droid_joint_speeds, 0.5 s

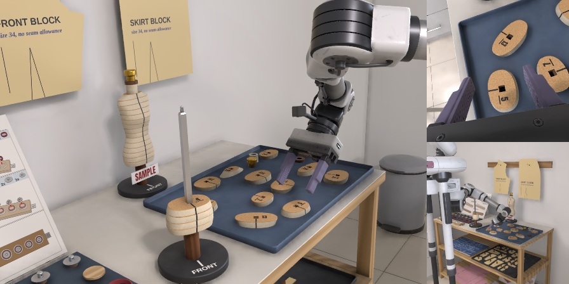R joints -51 100 116 113 108 104 -157, 665 162 831, -7 71 -70, 99 10 0, 67. Torso joints 629. Base. Camera 69 839 1213, 76 -58 -30, -62 -78 -5

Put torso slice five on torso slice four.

[0.04, -0.04, 0.02, -0.02, 0.01, 0.01, -0.04, 0.39, 0.000, 0.000, 0.000, 0.000]
